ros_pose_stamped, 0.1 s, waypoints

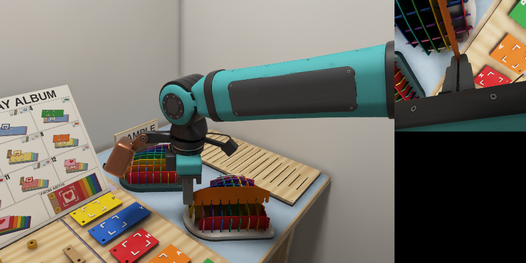R 401 442 77, 0 -1 -100, -100 -4 0, 1. Base. Camera -108 450 482, 90 -4 -44, -3 -100 3
pose: {position: {x: 0.4014, y: 0.4418, z: 0.0765}, orientation: {x: 0.723, y: -0.691, z: 0.003, w: 0.006}}
gripper: {position: 0.0011}
base: {forward: 0.0000, left: 0.0000, turn_left: 0.000}

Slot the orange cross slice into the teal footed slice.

pose: {position: {x: 0.4014, y: 0.4418, z: 0.0376}, orientation: {x: 0.725, y: -0.689, z: 0.003, w: 0.007}}
gripper: {position: 0.0001}
base: {forward: 0.0001, left: 0.0001, turn_left: 0.000}
